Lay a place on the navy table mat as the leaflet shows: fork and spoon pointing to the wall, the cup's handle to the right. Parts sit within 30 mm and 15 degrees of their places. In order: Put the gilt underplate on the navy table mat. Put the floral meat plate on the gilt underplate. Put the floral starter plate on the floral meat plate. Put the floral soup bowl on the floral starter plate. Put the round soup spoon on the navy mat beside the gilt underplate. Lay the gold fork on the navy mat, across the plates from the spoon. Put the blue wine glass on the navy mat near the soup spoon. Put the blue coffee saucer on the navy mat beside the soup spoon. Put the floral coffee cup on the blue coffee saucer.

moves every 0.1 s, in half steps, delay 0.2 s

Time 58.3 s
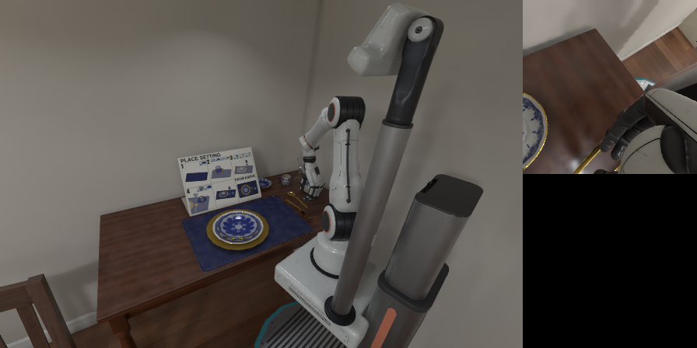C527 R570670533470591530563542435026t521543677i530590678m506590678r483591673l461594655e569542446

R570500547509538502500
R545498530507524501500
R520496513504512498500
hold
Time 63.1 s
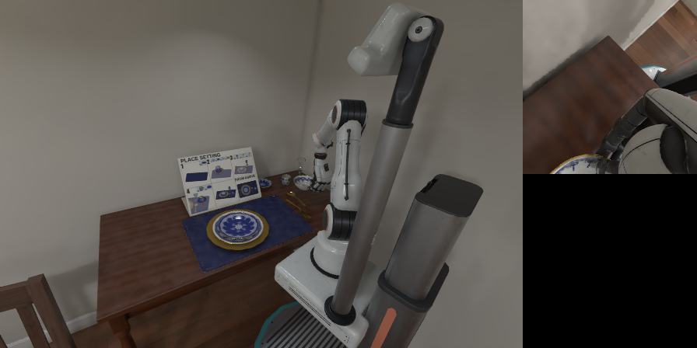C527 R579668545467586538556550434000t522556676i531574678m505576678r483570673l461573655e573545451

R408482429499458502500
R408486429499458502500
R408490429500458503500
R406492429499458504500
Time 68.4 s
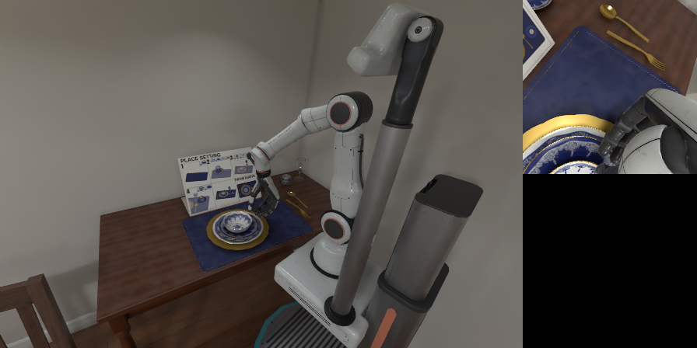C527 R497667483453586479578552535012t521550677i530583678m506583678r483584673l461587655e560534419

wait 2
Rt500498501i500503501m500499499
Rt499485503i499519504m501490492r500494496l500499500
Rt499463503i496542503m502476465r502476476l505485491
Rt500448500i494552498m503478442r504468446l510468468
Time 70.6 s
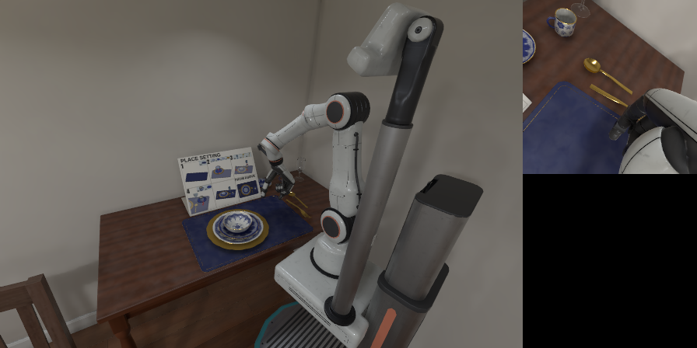C527 R522662509471594484584533543053t521515677i521618678m509562606r486557594l470555584e560536425

R579524587514498478500t501509483i502490483
R574532583513496480500t500503491i502490492
R574542581513496480500t501505491i501490499
R566554572514498483500t502509494i501494500
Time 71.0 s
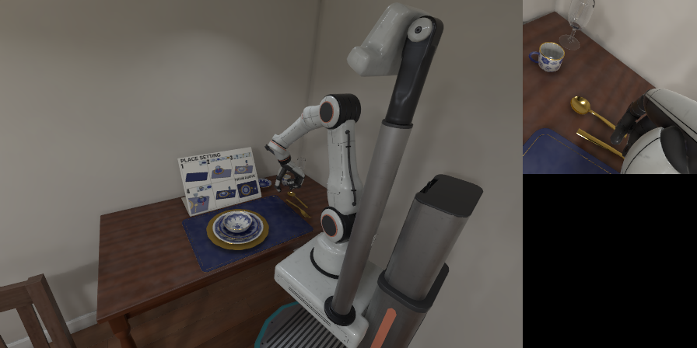C527 R540666528485598491586518547032t522528664i523601658m509562606r486557594l470555584e558539436

R554564557511498486500t502511495i501496500
R536562541509498489500t501509498
R523550523508500493500
R510528510t499498499i500496498m500500498r500500499l500500499
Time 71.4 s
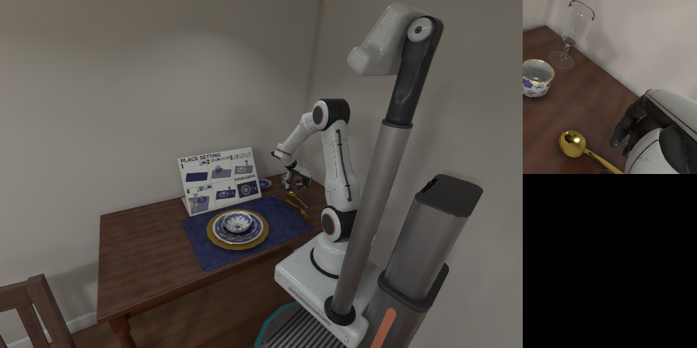C527 R556677544497600497586505550018t524537655i525592657m509562606r486557594l470555584e557545450

R502510501t500498500i499500499m500500499r499500500l500500501
Ri500499499l500500501
Rt501505499i501496499m500500498r500500498l500500498
Rt501503500i500501500m500500501r501500500l501500500
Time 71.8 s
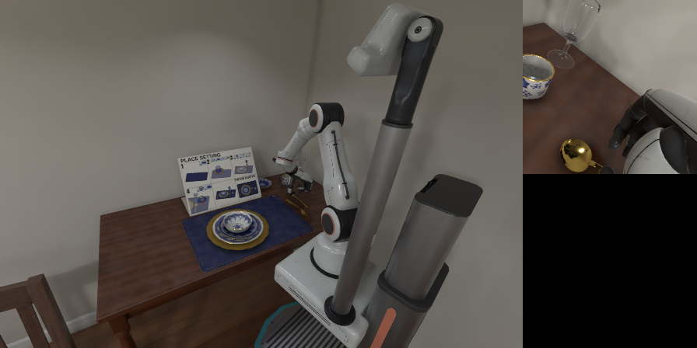C527 R559685548499600499586501550014t524540654i525589656m509561604r486557593l470555584e556549455

R501506496501498498500i499502501r500500501
R502520494500492500500t500500501l500500501
R501528493500492500500
R501526496500494500500
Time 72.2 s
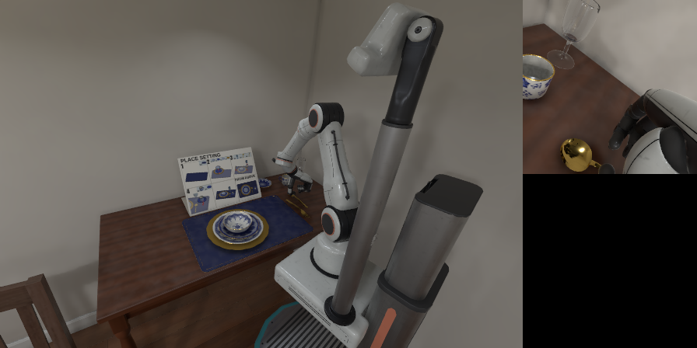C527 R559685547500600500586500551011t525543654i525590656m509561605r486557594l470555584e555549456

R500518497
hold
hold
R501498498
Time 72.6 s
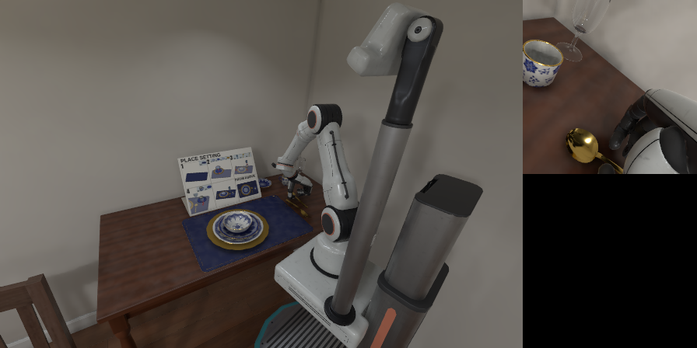C527 R559691546500600499584500555012t525543655i525591657m509561605r486557594l469555584e555550458

hold
Rt500506500i501495500
hold
Ri501495500
Rt500502500i500495500
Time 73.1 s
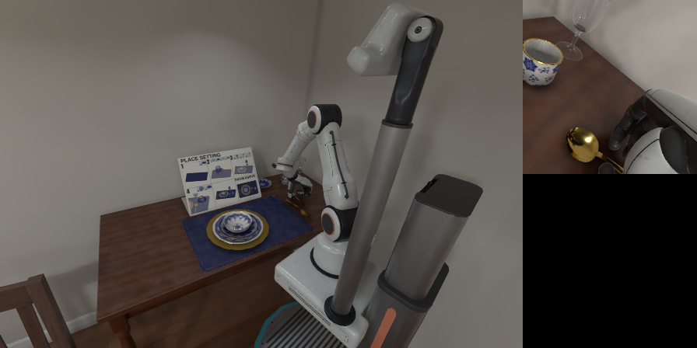C527 R559691546500600500584500555007t525546655i525588657m509561605r486557594l469555584e555550458

Ri500495500
Rt500502500i501495500
Rt500503500i501495500
Rt500504500i501495500
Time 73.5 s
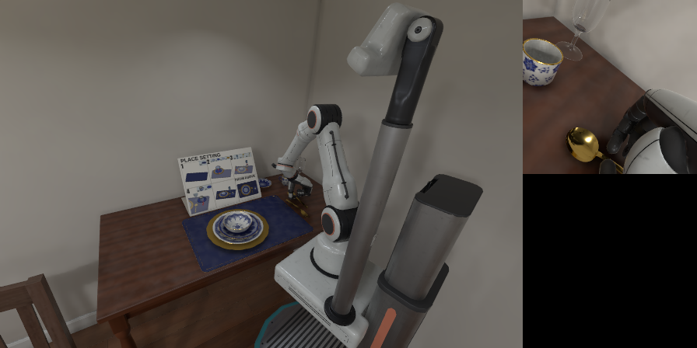C527 R559691546500600500584500555001t525549655i526582657m509561605r486557594l469555584e555550458

Rt500504500i500495500
Rt500499500i500498500
Rt500502498i500497498m500500499r500500499l501500499
Rt500503498i500497497m500500496r500501496l501501497
Rt500505498i500496497m500500496r500500496l501501496
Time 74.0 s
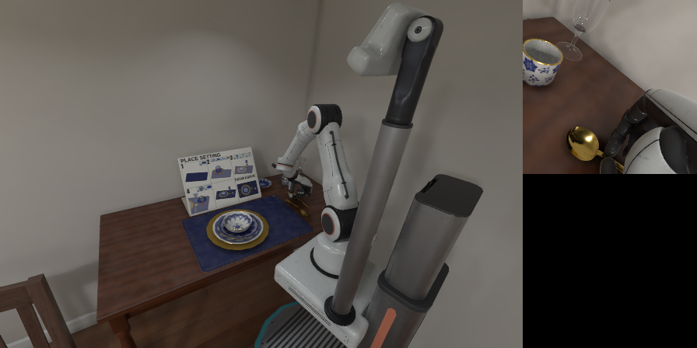C527 R559691546500600500584500555000t525552655i526577658m509561605r486557594l469555584e555550458

Ri500496499m500500496r500500496
Ri500498500m500501496r500501497l500500498
Rr500501497l500500498
hold
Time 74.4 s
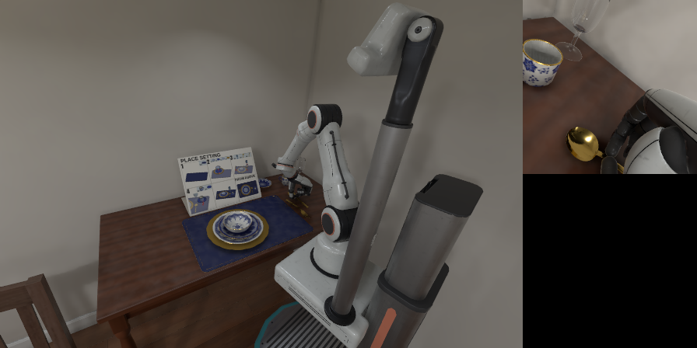C527 R559691546500600500584500555000t524553654i527575656m509562600r486557589l470556580e555550458

R500498497
R500490497
R492478494
R477462487500500503500t501503499i501497499
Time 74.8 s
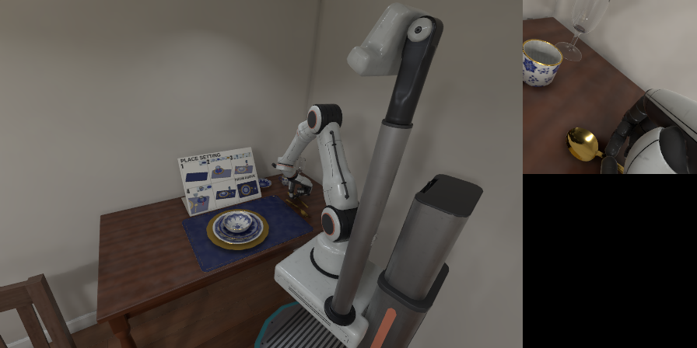C527 R559691546500600500584500555000t524554654i526575656m509563598r486558587l469557579e555550457

R457456471499502504500
R436462452496502505500
R426474435495502506500
R426484419494502508500
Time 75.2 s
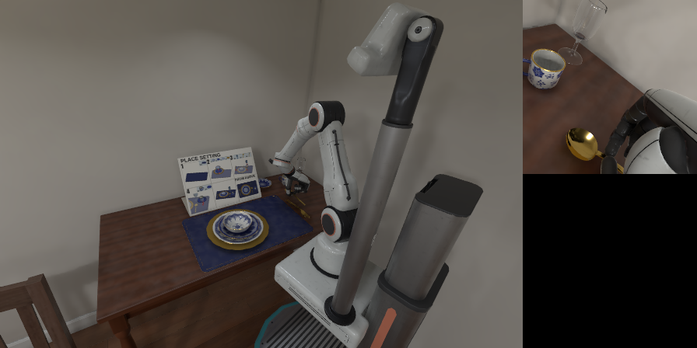C527 R552683542498600500584502554000t525554654i527575657m509563598r486558587l469557579e554547452

R434492406493502509500
R445496399494502508500
R451498393492502507500
R458502388492504507500
